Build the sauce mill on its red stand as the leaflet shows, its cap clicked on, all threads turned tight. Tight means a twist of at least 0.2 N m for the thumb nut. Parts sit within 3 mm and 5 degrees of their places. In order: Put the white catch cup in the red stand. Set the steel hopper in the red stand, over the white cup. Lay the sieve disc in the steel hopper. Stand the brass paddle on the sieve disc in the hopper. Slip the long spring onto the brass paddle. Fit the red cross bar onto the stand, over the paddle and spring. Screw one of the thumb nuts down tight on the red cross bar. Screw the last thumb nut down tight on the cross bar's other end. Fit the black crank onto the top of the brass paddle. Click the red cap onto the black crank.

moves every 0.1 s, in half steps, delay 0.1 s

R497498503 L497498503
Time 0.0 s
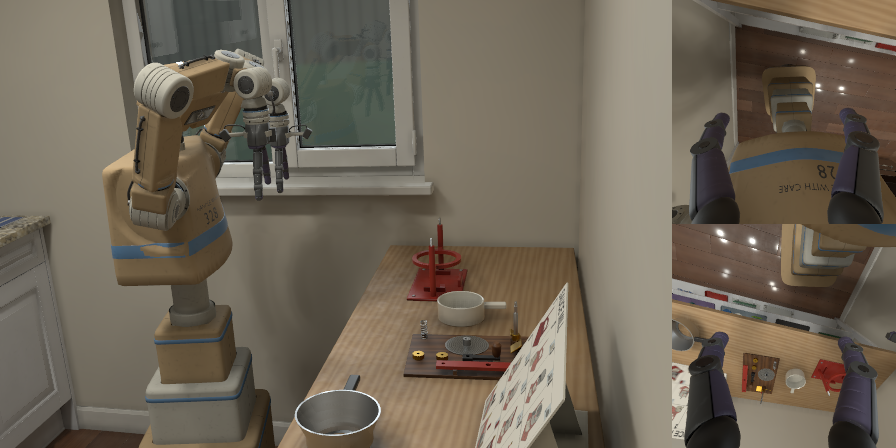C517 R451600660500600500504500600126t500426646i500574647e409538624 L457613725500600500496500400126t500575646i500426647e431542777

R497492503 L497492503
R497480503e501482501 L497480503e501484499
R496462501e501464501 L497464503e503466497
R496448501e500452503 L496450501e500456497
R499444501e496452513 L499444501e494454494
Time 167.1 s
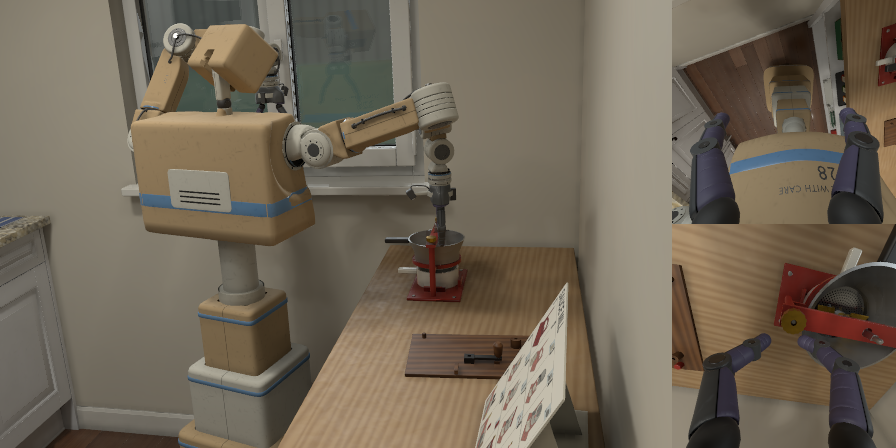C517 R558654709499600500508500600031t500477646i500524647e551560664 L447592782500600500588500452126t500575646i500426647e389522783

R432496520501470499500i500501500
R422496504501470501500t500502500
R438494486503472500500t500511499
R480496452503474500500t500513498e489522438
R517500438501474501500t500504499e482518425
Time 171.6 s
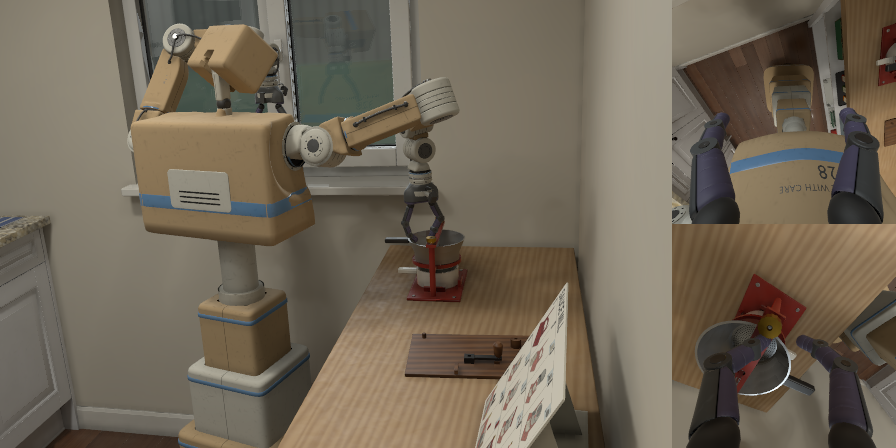C517 R547654715501600502404501474031t500475646i500522647e551560665 L447592783500600500588500452126t500575646i500426647e389522783

R523500449t500510498e483490469
R552496490t500513498
R548496531t500504499
R520496554t500501500
R500496565t500498500
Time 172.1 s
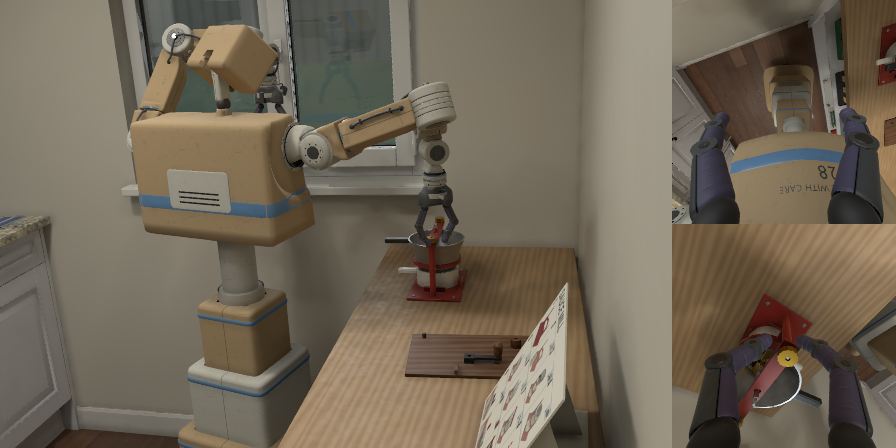C517 R555654708500600500404500474027t500478646i500522647e549561661 L446592782500600500588500452126t500575646i500426647e389522783

R494494571
R469498542i500488498
R435498500i500492498
R444496463i500498499
R478496441e490520439
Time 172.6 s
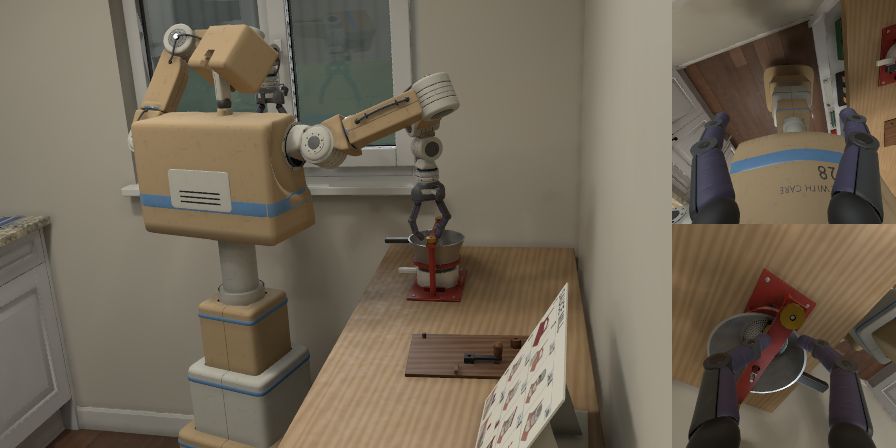C517 R550654719500600499404500474029t500476646i500523647e552557672 L447593783500600500588500452126t500575646i500426647e389522783

R499496434e482510433
R503498429t500502500e478498443
R523500452t500511498e487502467
R554496492t500513498
R549496530t500505499
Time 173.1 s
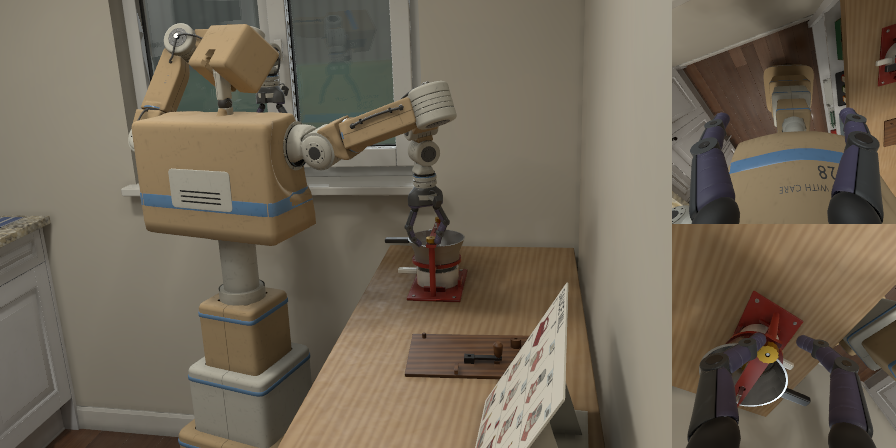C517 R550654706500600501404500473032t500474647i500522646e548560658 L447592782500600500588500452126t500575646i500426647e389522783

R520496554t500500501
R497498562t500498500
R493496572t500498500i500496500
R469496542i500488499
R436496501i500492499
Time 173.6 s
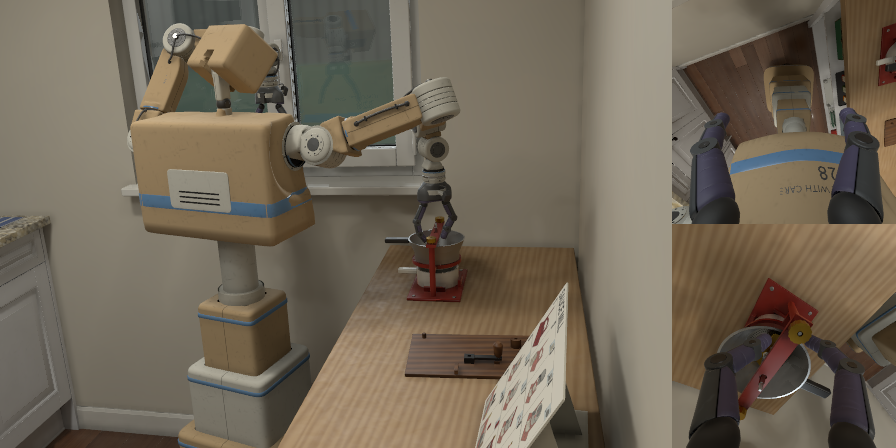C517 R555654718500600500404500474035t500477646i500529647e552558671 L447592782500600500588500452126t500575646i500426647e389522783

R446496463i500498499
R478496441e490522439
R497498435i500501500e483512435
R503498429e476498442
R523500452496500501500t500511498e487502465
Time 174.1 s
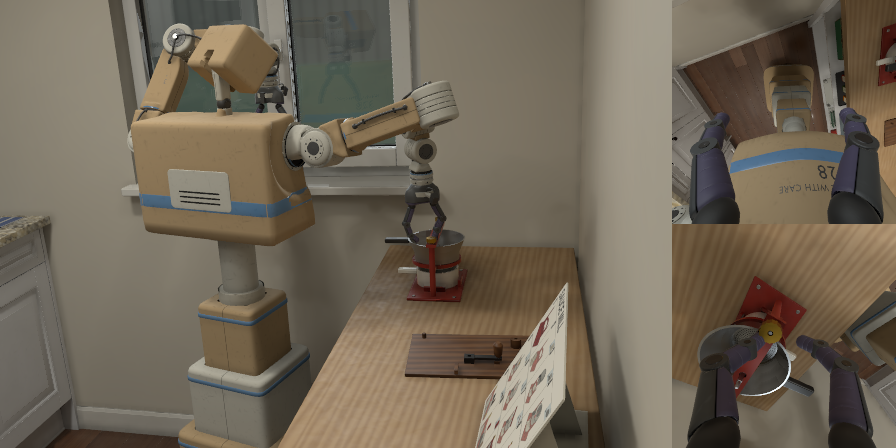C517 R547654713501600502404501473035t500470647i500522646e550560662 L447592782500600500588500452126t500575646i500426647e389522783

R552496490t500513498e503508500
R551494528t500505499e515496538
R520496554t500500501e517480562
R498498564t500498500e514474571
R493496572
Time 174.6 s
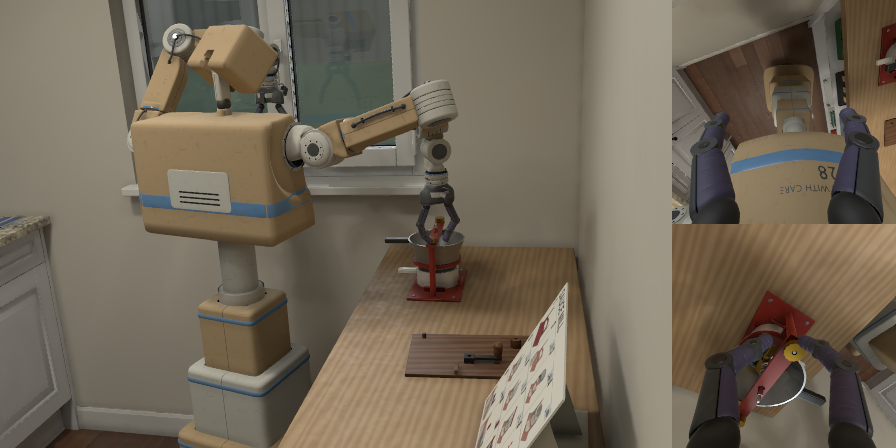C517 R556654710499600498404499473032t500478646i500527647e550559664 L447592782500600500588500452126t500575646i500426647e389522783

R469496542t500499500i500488498
R436498501i500491498
R445496464i500498500
R478494441
R499496434
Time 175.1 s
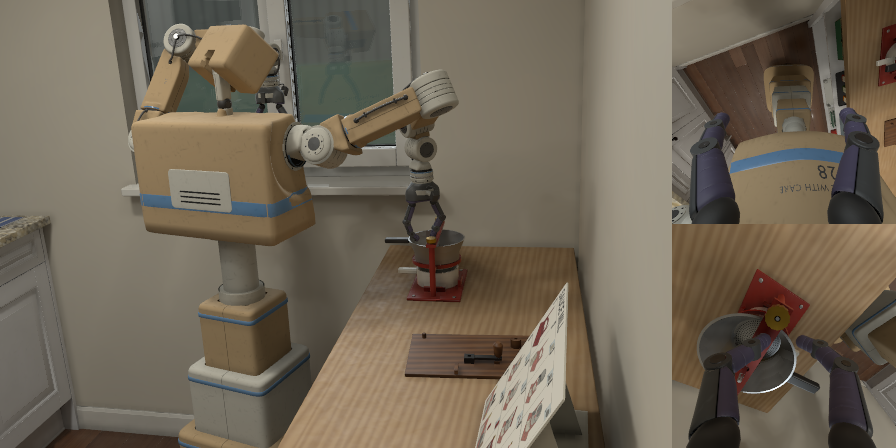C517 R548654718500600499404500473029t500476646i500522646e551556671 L447593783500600500588500452126t500575646i500426647e389522783

R503500429
R523500452t500511498
R552496490t500512498e501496504
R548496528t500505499e514488542
R520498554t500500499e518484561
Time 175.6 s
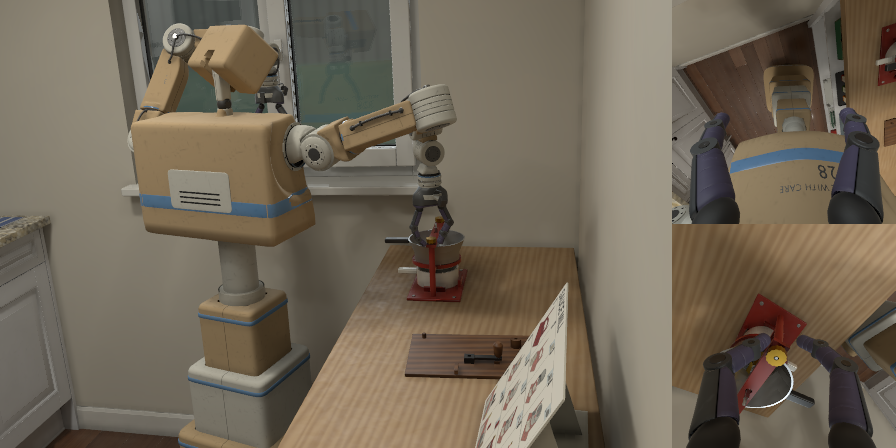C517 R553654706500600501404500473029t500477646i500523647e548561658 L447592782500600500588500452126t500575646i500426647e388522783

R498496566t500498500e515480569
R495494572e510478569
R498498549i500488498
R499498521i500491498
Ri500498499
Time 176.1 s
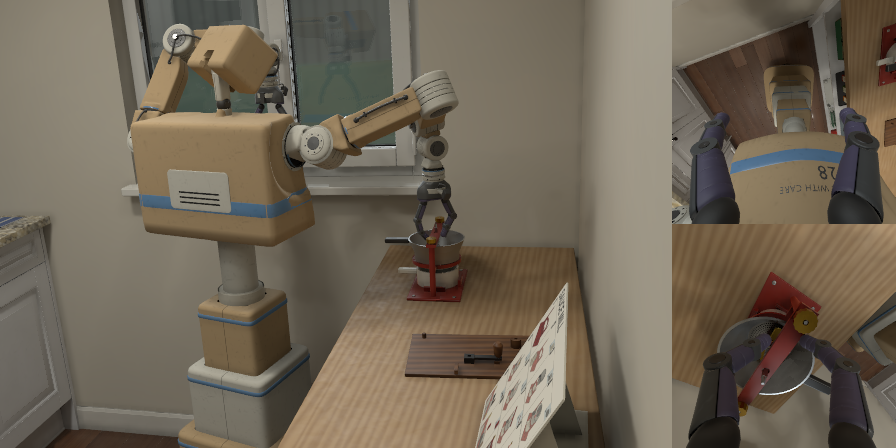C517 R556654720500600499404499473031t500477646i500525647e552556675 L447593783500600500588500452126t500575646i500426647e389522783

hold
hold
R496496499
R484496496
R451496484
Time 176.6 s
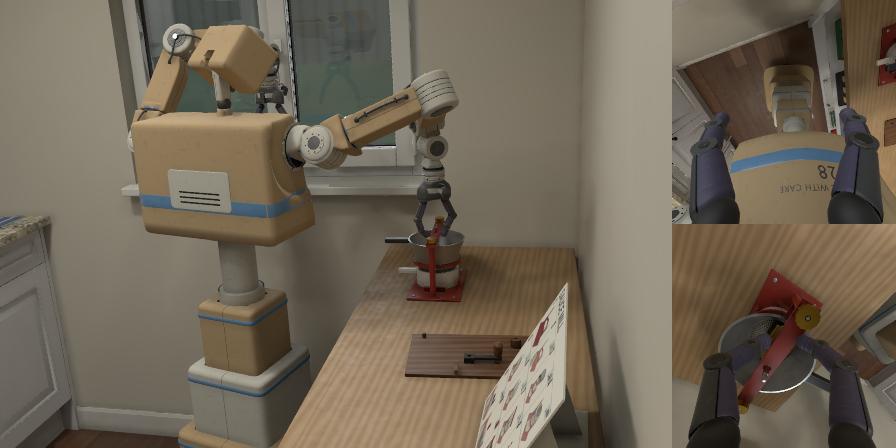C517 R556654721500600500404500473029t500477646i500522646e552556675 L447592782500600500588500452126t500575646i500426647e389522783

R435498469
R462496450
R492496441
R502498434e483516432
R505502434496500501500t500506499e478488455
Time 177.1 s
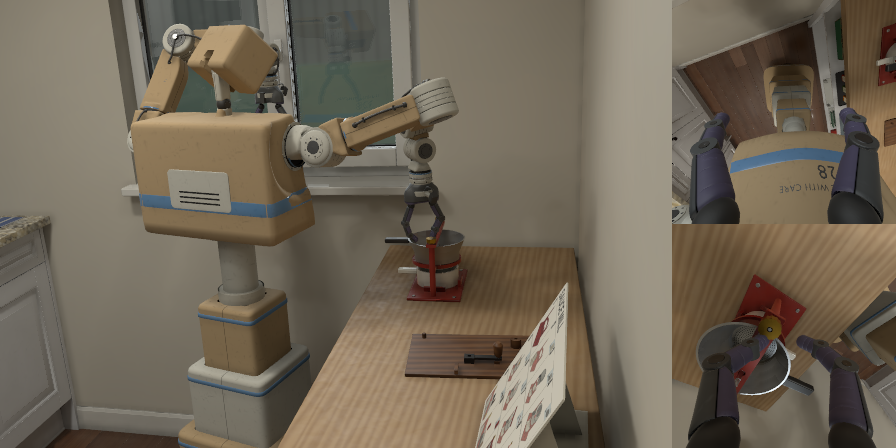C517 R547654713501600502404501473035t500471647i500523646e550560664 L447592783500600500588500452126t500575646i500426647e389522783

R520498469t500513498
R530494510t500510498
R517496540t500502500
R498498544t500504500i500496500
R493498524t500504501
